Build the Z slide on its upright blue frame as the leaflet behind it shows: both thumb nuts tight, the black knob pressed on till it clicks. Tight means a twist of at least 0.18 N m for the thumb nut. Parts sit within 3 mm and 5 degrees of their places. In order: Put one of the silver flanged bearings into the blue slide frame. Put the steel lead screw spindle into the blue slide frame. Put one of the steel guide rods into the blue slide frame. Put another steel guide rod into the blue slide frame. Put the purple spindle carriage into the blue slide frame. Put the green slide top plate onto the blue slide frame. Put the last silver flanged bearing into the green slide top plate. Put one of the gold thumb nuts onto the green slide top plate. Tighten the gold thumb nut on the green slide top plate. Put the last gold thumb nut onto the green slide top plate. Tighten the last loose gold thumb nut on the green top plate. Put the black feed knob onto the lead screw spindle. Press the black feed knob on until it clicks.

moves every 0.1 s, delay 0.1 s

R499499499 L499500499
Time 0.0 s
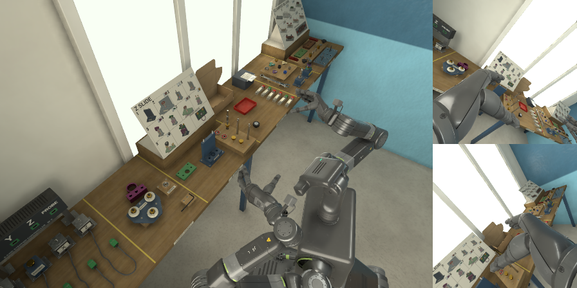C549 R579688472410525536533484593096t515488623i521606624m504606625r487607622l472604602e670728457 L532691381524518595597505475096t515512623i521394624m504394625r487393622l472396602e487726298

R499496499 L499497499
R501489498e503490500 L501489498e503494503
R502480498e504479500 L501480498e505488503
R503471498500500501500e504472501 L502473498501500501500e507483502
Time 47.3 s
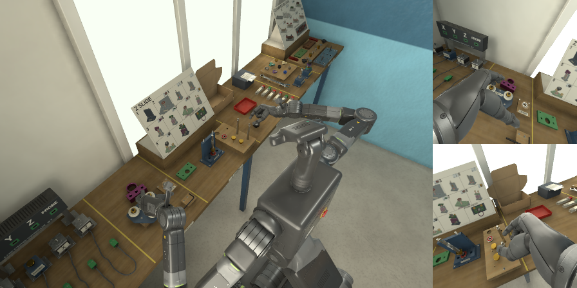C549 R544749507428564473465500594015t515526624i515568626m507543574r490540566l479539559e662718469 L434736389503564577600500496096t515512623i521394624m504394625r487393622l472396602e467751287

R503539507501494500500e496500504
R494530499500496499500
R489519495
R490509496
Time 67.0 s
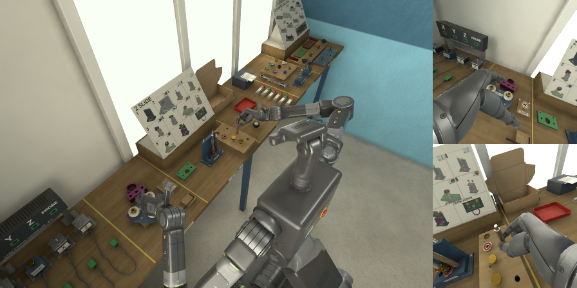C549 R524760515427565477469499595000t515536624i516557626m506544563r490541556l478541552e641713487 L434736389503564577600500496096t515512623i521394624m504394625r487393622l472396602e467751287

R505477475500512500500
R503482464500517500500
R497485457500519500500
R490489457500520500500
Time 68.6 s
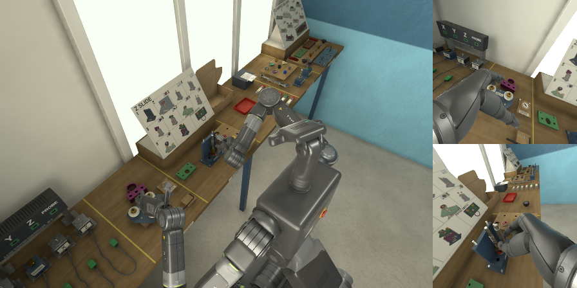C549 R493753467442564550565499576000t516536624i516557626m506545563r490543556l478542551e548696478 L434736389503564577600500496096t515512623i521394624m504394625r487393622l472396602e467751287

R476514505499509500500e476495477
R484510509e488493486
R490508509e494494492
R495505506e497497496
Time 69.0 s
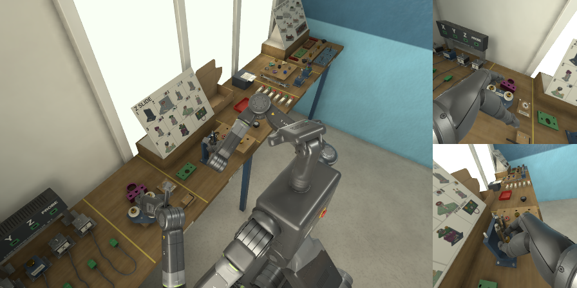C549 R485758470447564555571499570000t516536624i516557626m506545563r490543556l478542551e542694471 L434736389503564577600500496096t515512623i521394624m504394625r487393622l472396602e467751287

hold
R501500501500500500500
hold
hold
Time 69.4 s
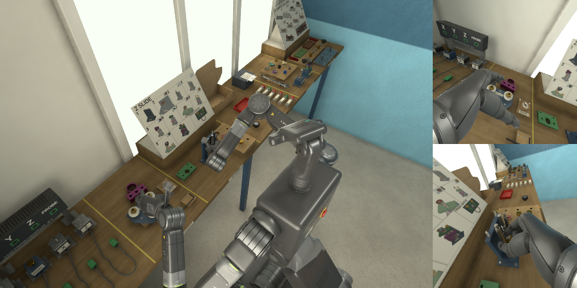C549 R484759471446564555571499570000t516536624i516557626m506545563r490543556l478542551e541694470 L434736389503564577600500496096t515512623i521394624m504394625r487393622l472396602e467751287

hold
hold
R502498500
R503498500
hold
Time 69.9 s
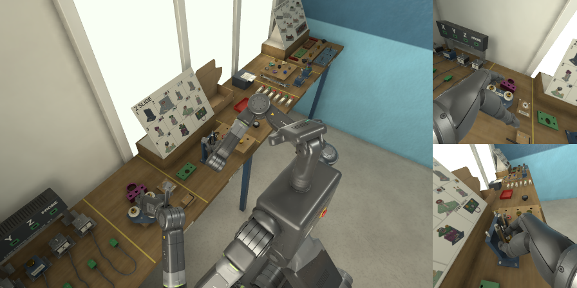C549 R484759471446564555571499571000t516536624i516557626m506545563r490543556l478542551e541694470 L434736389503564577600500496096t515512623i521394624m504394625r487393622l472396602e467751287

hold
hold
R501499500
R501501500501500500500
R502503500
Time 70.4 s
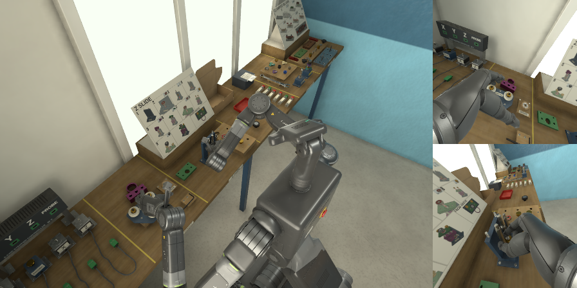C549 R484759471446564555571499571000t516536624i516557626m506545563r490543556l478542551e541694470 L434736389503564577600500496096t515512623i521394624m504394625r487393622l472396602e467751287

R502505500
R501505500
R501505500
R501505500
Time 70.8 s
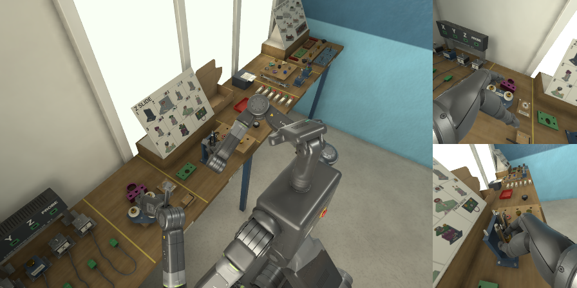C549 R484761471446564555571499570000t516536624i516557626m506545563r490543556l478542551e541695470 L434736389503564577600500496096t515512623i521394624m504394625r487393622l472396602e467751287

R501505500
R501505500
R501505500
R502505500
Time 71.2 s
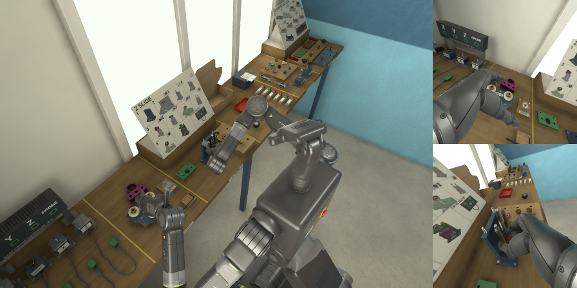C549 R484764471446564555571499570000t516536624i516557626m506545563r490543556l478542551e540696470 L434736389503564577600500496096t515512623i521394624m504394625r487393622l472396602e467751287

R502505500
R501504500
R501502500
R502499500
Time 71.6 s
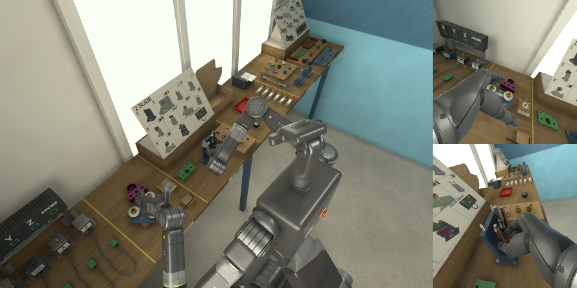C549 R484766471446564555571498570000t516536624i516557626m506545563r490543556l478542551e540698470 L434736389503564577600500496096t515512623i521394624m504394625r487393622l472396602e467751287

hold
Ri502487495
hold
R501499500
hold
Rt501508498i501491497
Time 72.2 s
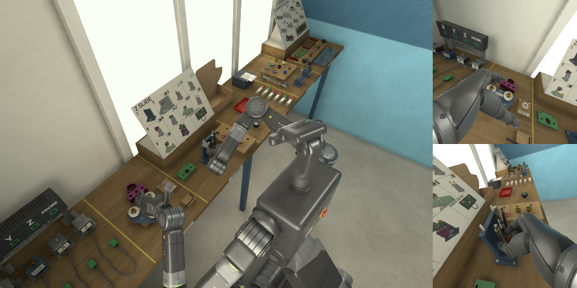C549 R485766471446564555571499571000t516536624i516557625m506545563r490543556l478542551e540698470 L434736389503564577600500496096t515512623i521394624m504394625r487393622l472396602e467751287

Rt500502499i500497499
Rt500499500i500501500
Rt500499500i500502500
Rt500499500i500502500
Rt500498500i500502500
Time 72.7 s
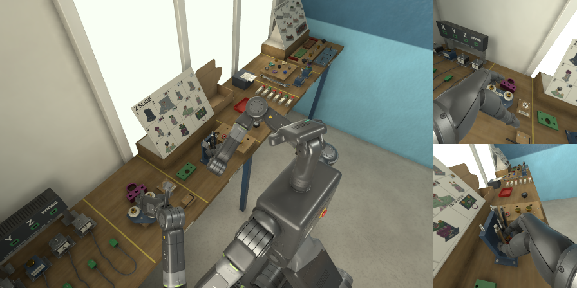C549 R485766471446564555571499571003t516534624i516559626m506545563r490543556l478542551e540698470 L434736389503564577600500496096t515512623i521394624m504394625r487393622l472396602e467751287

Rt500496500i499504500
Rt500497500m500500502r500499501l500499501
Rm500501504r500499502
Rm500500505r500498506l501498505
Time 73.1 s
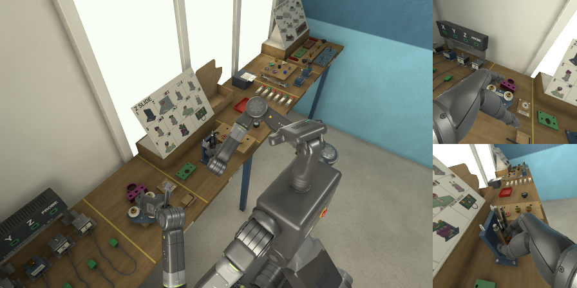C549 R485766471446564555571499571008t516531624i515562626m506545563r490543556l478542551e540698470 L434736389503564577600500496096t515512623i521394624m504394625r487393622l472396602e467751287

R502499499m500498508r500499504l501499504
R506499494m500498506r500497504l501499506
R513496488t500497500i500503500m500500502r500498503
R521486483t500491500i500508500m500500502r500499503l500499504
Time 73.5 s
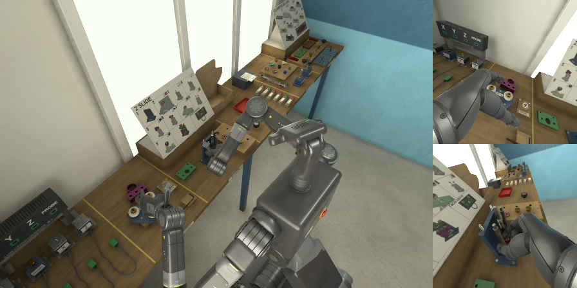C549 R485766470446564555571499571008t516530624i515564626m507543571r490540561l479540556e540698470 L434736389503564577600500496096t515512623i521394624m504394625r487393622l472396602e467751287

R525477482499502500500t500486500i500513500r500500502l500500502e503472493
R519480487497509501500t500483500i500517500m500500502r500500502e498469485
R509487493495516502500t500482500i500518500m500500502r500501501e495477484
R503492498494519502500t500482500i500518500r500501501e494485485
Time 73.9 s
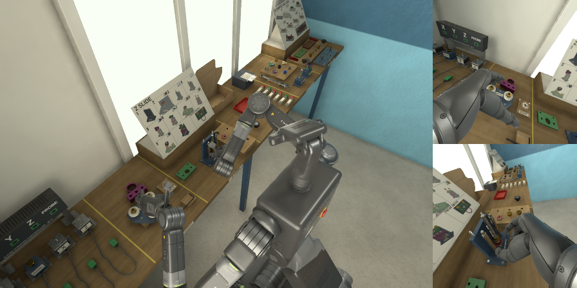C549 R493759464448565556574500568028t515517624i515577626m507544573r490539564l478539560e540690468 L434736389503564577600500496096t515512623i521394624m504394625r487393622l472396602e467751287

R502492499494520503500t500482500i500517500r500501501e496490490
R503492499494520503500t500483499i500516498e498495495
R504491499494519503500t500488498i500510497e498497496
R504491499494519503500e499497497
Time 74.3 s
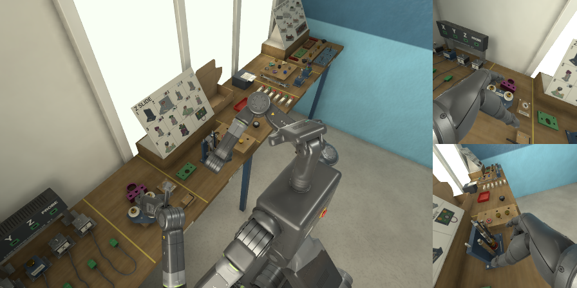C549 R495756463464569563590509542067t515491624i515602625m507543575r490540566l479539560e539685463 L434736389503564577600500496096t515512623i521394624m504394625r487393622l472396602e467751287

R504490499494519503500i500503499e500492495
R504490499493519502500e500495497
R504489499494519502500e501495498
R504489499494519503500e502495499
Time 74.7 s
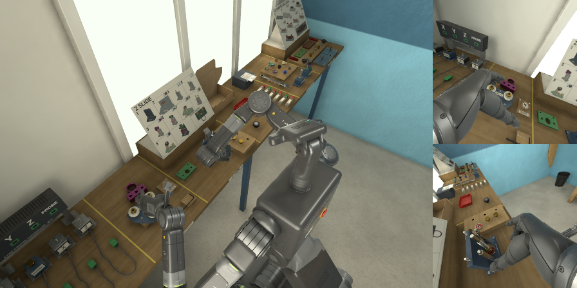C549 R497753462479573565598514515071t515488623i515604624m507543575r490540566l479539560e539683462 L434736389503564577600500496096t515512623i521394624m504394625r487393622l472396602e467751287

R505488499494519503500e503491497
R505487500494519503500e504493500
R505487500494519503500e504497503
R505487500494519503500e505498505
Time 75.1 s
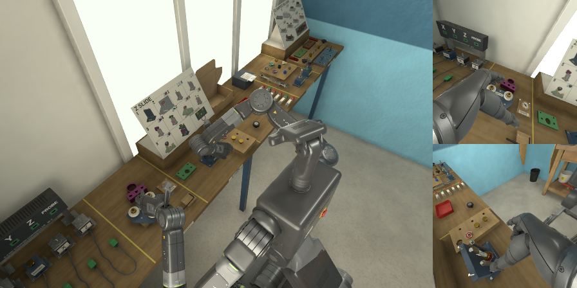C549 R499748462493578562598518488072t515488623i515605624m507543575r490540566l479539560e541680463 L434736389503564577600500496096t515512623i521394624m504394625r487393622l472396602e467751287

R506488500494519502500
R505488500494519503500
R505488500494519503500
R506488500494519503500
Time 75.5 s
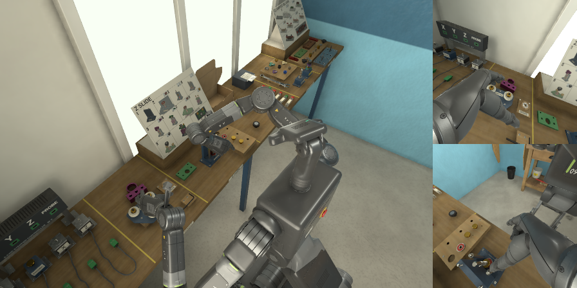C549 R501744461505582556591519464072t515488623i515605624m507543575r490540566l479539560e542680465 L434736389503564577600500496096t515512623i521394624m504394625r487393622l472396602e467751287

R506487500494519502500
R506488501494518502500
R506487501494519503500
R506488501494519503500
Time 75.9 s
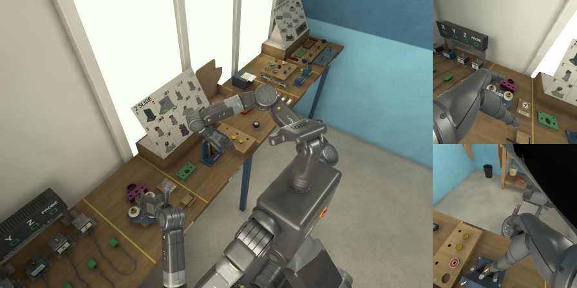C549 R503740461516587547578518440072t515488623i515605624m507543575r490540566l479539560e546680468 L434736389503564577600500496096t515512623i521394624m504394625r487393622l472396602e467751287

R506487500494519503500
R506488500494519503500
R506487501494519503500
R507488501494519503500
